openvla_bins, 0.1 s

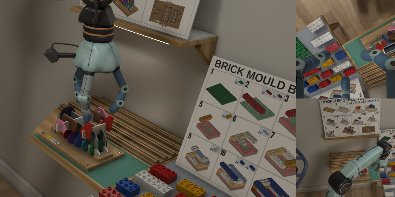R -113 18 843, -10 91 39, 25 -36 90, 62, tips 0 -39 147, 34 20 146, -34 19 147. Base. Camera 1322, 10 -92 -39

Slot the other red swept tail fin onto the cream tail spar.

124 130 114 128 128 128 112 128 128 128 128 128 128 128 128 128 128 128 128
